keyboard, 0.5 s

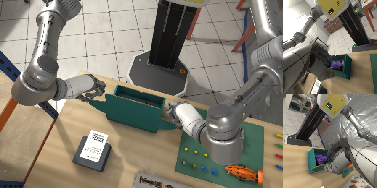R -134 667 303, 21 98 -3, 81 -16 56, 32, tips 15 26 134, 26 75 135, 7 75 136, -11 43 72. L 167 667 217, -19 98 9, 40 16 -90, 31, tips 15 -27 134, 26 -75 135, 7 -74 135, -11 -43 71. Base. Camera 1747, 6 90 42, 100 -7 0

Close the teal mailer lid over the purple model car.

R> d2 f49 w2 i1 e9 l1 x7 thumb 1 5 0 index -1 -3 1 middle 0 -3 0 L> a1 f49 w3 i2 q9 x4 thumb 0 -4 0 index 0 2 0 middle 0 2 0 ring 0 0 -1
